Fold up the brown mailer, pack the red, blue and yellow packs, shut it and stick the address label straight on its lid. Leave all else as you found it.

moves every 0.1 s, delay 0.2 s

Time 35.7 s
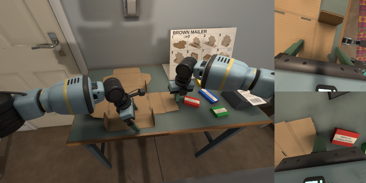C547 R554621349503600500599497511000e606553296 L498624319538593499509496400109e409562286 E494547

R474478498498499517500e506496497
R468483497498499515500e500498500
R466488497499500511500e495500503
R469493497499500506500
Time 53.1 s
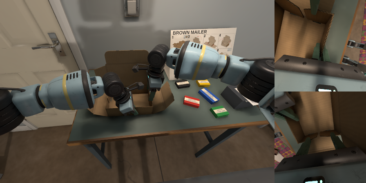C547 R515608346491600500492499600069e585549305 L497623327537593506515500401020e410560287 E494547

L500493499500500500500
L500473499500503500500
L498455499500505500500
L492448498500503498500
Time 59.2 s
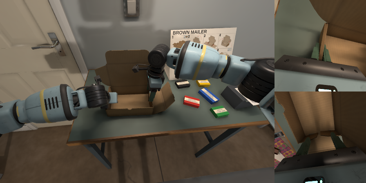C547 R515608346491600500492500600069e585550305 L461620346497580560600500505009e396566278 E494547

hold
hold
R502492492500503500500 L500506501500500499506
R506475486499507502496 L500511501
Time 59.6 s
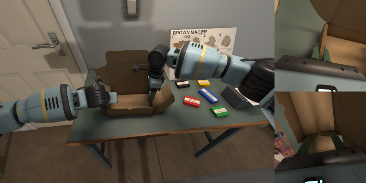C547 R515608346491600500492500600069e585550305 L461620346496580560600501505009e396566278 E494547

R510471489499515508500 L499515500
R515481493499523513496e537496486 L499519500499499500506
R518488496498528515500 L500518500
R518489498498529516496 L500516500499500500500
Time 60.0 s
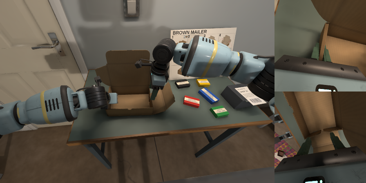C547 R519599341483599501509501600061e597547301 L461621347497579561600500505009e396568278 E494547

R518491498498529516500
R519491499498529516496
R520492500498529517500
R521494501498528517496e535502469
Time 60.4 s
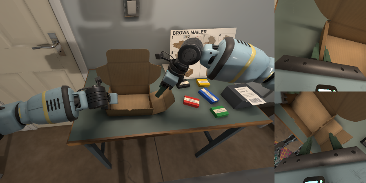C547 R527594339463592511550510586054e614549291 L461621347497580560600500505009e396568279 E494547

R524497504498529516500
R526500506498529516500
R530506509498529517500
R533513512498528516500
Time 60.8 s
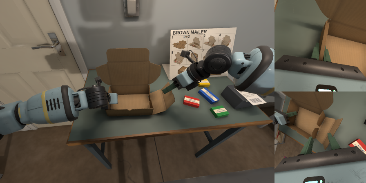C547 R537592339449581529577528557049e629551277 L461621347497580560600500505009e396568278 E494547

R534521516498529516500
R529529518498528516500
R512541520498521512500
R497548521499514508500
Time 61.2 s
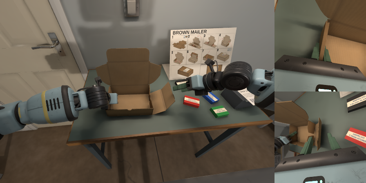C547 R551598345447569550584550520049e636554265 L461621347497580560600500505009e396568279 E494547

R493533514499507504496e490515511
R496513505e496504505
R499501502500501500496e499499502
hold
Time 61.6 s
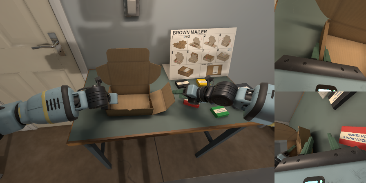C547 R552613351450564558581559505045e633561268 L461622347497580560600500505009e396568278 E494547

hold
hold
hold
hold
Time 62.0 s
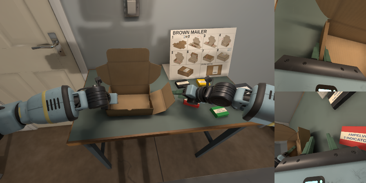C547 R551613351450564558581559504041e633560268 L461621347497580560600500505009e396568278 E494547

R500502502
hold
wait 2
R480499500500500509500 L499509500501501500490
R461496499499501517500 L498505499501502500500
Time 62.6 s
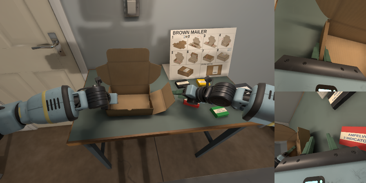C547 R551613351449564558580560504041e633560268 L461621346497580560600500505009e396568278 E494547

R455492499499501518500 L498504499
R456489498499501516500
R457492498499500511500 L500504500501501499500
R458496498 L500504500
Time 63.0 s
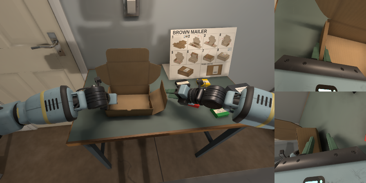C547 R534610350436551558564577502041e628568271 L461621346497580559600501504009e395567278 E494547

R463499499500500496500e477514519
R469501499500500489500e476506522
R481502500501499483500e479498522
R491504499501499479500e481493521
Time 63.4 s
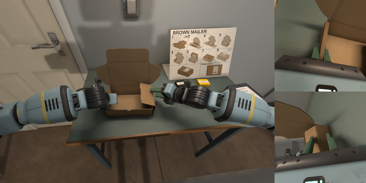C547 R518608350438552558566575502042e619575279 L461622346497580559600501504009e395567278 E494547

R496506500501500477500e480491522
R497507500501500476500
R498509500500500477500
R498511501500500477500
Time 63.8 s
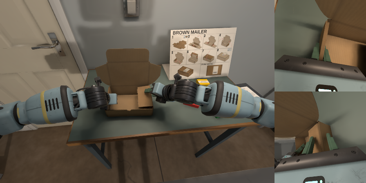C547 R515609349457568559586551504042e610571288 L461621346497580559600501504009e395567278 E494547

R498514501500500477500
R498517501500500477500
R499520500501500477500e469497516
R500520500501500479481e471498513
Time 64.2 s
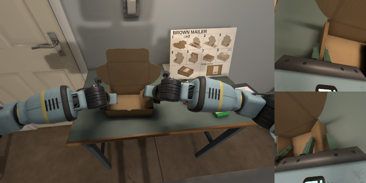C547 R514614349482578560598520504042e598570296 L461621346497580559600501504009e395567278 E494547

R504512501500500487500
R508505501500500496460 L500504500501501499513
R511503501
R509503500499500500500
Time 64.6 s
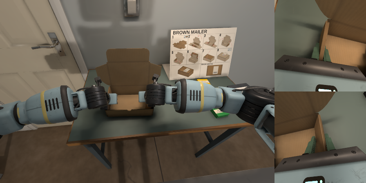C547 R516619349498579561600500504019e592569299 L461621346497580559600501504010e395567278 E494547

hold
hold
hold
hold
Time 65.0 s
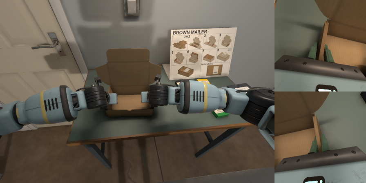C547 R517619349498580561600500504009e593569298 L461621346498580560600500503022e395567278 E494547

R503506501499500500506 L498482498
R503511501 L498459496e493478502
R503516501 L500445496e494470504
R503519500 L500446496500502501503
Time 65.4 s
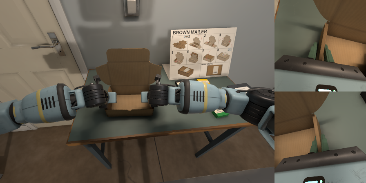C547 R517620349497579561600500504009e594569298 L461613345498580560600500503022e394563278 E494547

R504519500 L504450500498512503500
R504517500500500500506 L509454505496524505500
L511457508495531507500
L511460509495533508505
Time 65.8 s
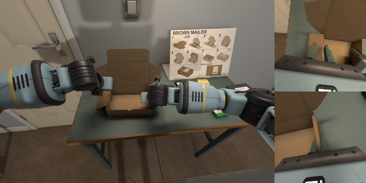C547 R517621350498580560600500504009e593570298 L463590344506582557599504485025e391551279 E494547

R503516501 L512462508495534508500e507473505
L512462508494535508504e510475506
L511463508494536508500e517476509
L510465510495535508503
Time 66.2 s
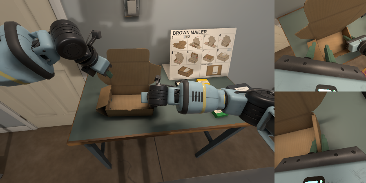C547 R517621350498580560600500504009e593570299 L467573347521588543578512438034e394540281 E494547

L511468516495533507500
L511475521495532507503
L509483522496526506500
L507491520498518504500
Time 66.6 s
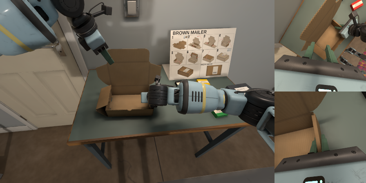C547 R517621350498580560600500504009e593570299 L472559353528593523537511408040e408532287 E494547

L505495519499513503500
L504496519499512503500
L505496520498513504500
L505497516499510503500
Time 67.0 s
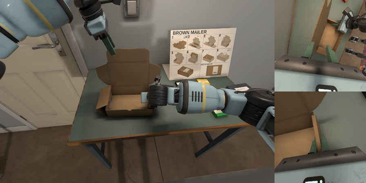C547 R517621350498580559600500504009e593570299 L474555361527595513513509401040e423528291 E494547

L503499509500505501500
hold
hold
hold
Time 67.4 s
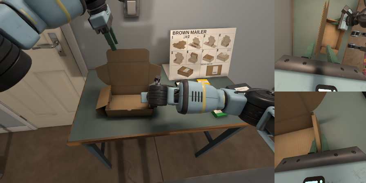C547 R517621350498580559600500504009e593570299 L475554364526596509503508400040e434525292 E494547

hold
hold
L500502503
L501502504
hold
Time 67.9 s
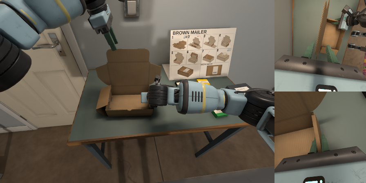C547 R517621350498580559600500504009e593570299 L475554365526596509503508400040e434525292 E494547

hold
hold
L498504488498500503512
L497506473496500505500
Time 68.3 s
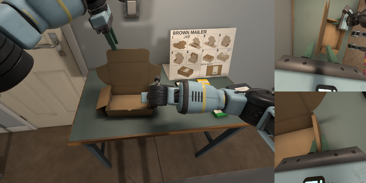C547 R517621350498580559600500504009e593570298 L475554365526596509503508400040e435525292 E494547

L496508467495500505500e466505497
L497514467495499505513e470507496
L496532471495499505500e472516497
L494550477496500505512e476524499
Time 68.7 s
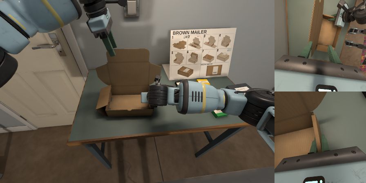C547 R518621350498580559600500504009e593570298 L474557353520598504503504400059e421528291 E494547

L494562485497500505500e480530498
L495562492499500504510e487529499
L495562495500500504500e490529498
L494559496500500503500e492528498
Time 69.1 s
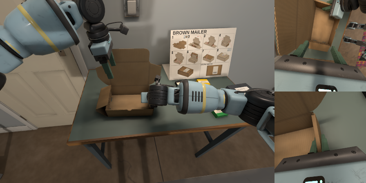C547 R517621350498580559600500504009e593570298 L472578344512599500504500400083e413539290 E494547

L494554498e493526497
L492544500
L488523501
L483507501
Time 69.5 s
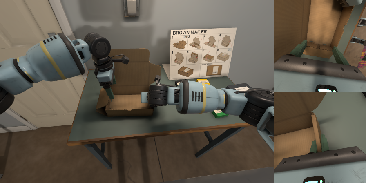C547 R517621349498581559600500504009e593570298 L469603342509600500504500400087e409550289 E494547

L482501501
L484504501
L491510502
R503513501 L497514502499500500496
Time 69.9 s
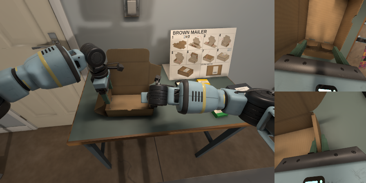C547 R517621350498581559600500504009e593570298 L462606342509600500504500400087e404552286 E494547

R502507500 L500511502
R500503500 L501509501500500501496
R500502500 L501510500
L500511500499500500496
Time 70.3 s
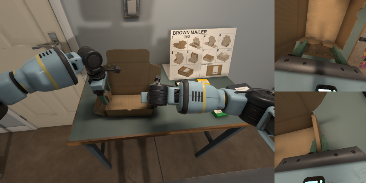C547 R517621349498581559600500503010e593570298 L460609342509600501504500400080e403553286 E494547

hold
R500503500 L500510500498500500496
R500506500
R500510500 L500509500499500501496
